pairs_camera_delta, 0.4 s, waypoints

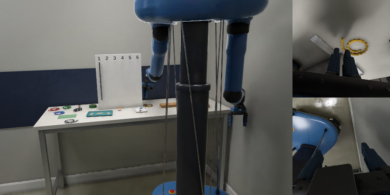R 642 191 1573, -1 100 8, 99 0 12, 94. L -7 -5 1936, -17 98 -5, 82 12 -56, 13. Base. Camera 1283, -2 -97 -23

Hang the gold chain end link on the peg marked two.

R: position x=+0 y=+0 z=+0 | L: position x=-3 y=+53 z=+6 rotation rx=-0.9 ry=-6.4 rz=-1.3 | base forward=+0 left=+0 turn_left=+0.0
